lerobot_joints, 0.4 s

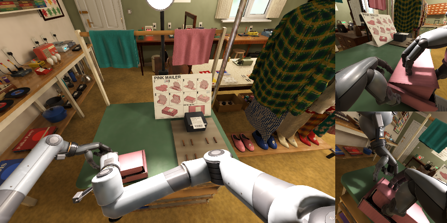R joints 48 6 -88 101 -1 -83 93, 387 222 890, 14 14 -98, 94 28 17, 51, tips 16 9 124, 26 75 125, 6 78 124, -15 73 121. L joints -1 49 -4 102 95 -74 -21, 449 274 858, -36 -45 -82, -77 64 -1, 40, tips 17 -7 124, 27 -85 125, 6 -44 75, -13 -40 67. Torso joints 694. Base. Head -6 43. Camera 131 -8 1454, 73 -7 -68, -10 -100 0
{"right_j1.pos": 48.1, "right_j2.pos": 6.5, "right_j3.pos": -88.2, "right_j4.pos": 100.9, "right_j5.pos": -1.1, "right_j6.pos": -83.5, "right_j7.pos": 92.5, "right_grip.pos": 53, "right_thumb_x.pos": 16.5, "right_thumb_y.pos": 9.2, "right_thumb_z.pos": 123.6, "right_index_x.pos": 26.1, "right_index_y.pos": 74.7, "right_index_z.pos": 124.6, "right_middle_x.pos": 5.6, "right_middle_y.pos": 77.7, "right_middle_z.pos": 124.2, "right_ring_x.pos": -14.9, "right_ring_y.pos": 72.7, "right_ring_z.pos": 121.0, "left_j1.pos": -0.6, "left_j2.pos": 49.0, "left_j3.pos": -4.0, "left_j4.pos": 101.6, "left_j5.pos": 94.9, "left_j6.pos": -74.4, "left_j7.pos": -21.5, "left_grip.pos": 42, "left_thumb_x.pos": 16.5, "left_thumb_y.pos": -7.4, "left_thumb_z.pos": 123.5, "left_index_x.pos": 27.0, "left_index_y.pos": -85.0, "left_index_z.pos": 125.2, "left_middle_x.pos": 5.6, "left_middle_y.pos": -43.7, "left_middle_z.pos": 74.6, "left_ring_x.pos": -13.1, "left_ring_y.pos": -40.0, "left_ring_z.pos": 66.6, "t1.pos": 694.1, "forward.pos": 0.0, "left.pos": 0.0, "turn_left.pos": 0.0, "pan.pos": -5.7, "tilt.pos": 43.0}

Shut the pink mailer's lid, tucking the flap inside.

{"right_j1.pos": 47.5, "right_j2.pos": 6.2, "right_j3.pos": -87.3, "right_j4.pos": 100.4, "right_j5.pos": 2.0, "right_j6.pos": -83.3, "right_j7.pos": 91.2, "right_grip.pos": 37, "right_thumb_x.pos": 17.2, "right_thumb_y.pos": 18.4, "right_thumb_z.pos": 122.8, "right_index_x.pos": 26.0, "right_index_y.pos": 73.7, "right_index_z.pos": 124.6, "right_middle_x.pos": 5.6, "right_middle_y.pos": 75.9, "right_middle_z.pos": 124.4, "right_ring_x.pos": -14.4, "right_ring_y.pos": 71.6, "right_ring_z.pos": 121.2, "left_j1.pos": -0.5, "left_j2.pos": 49.0, "left_j3.pos": -4.1, "left_j4.pos": 101.5, "left_j5.pos": 95.0, "left_j6.pos": -74.6, "left_j7.pos": -21.7, "left_grip.pos": 41, "left_thumb_x.pos": 17.5, "left_thumb_y.pos": -7.6, "left_thumb_z.pos": 123.6, "left_index_x.pos": 27.1, "left_index_y.pos": -82.5, "left_index_z.pos": 125.2, "left_middle_x.pos": 5.6, "left_middle_y.pos": -44.0, "left_middle_z.pos": 75.0, "left_ring_x.pos": -13.2, "left_ring_y.pos": -39.8, "left_ring_z.pos": 66.5, "t1.pos": 693.8, "forward.pos": 0.0, "left.pos": 0.0, "turn_left.pos": 0.0, "pan.pos": -5.5, "tilt.pos": 43.0}
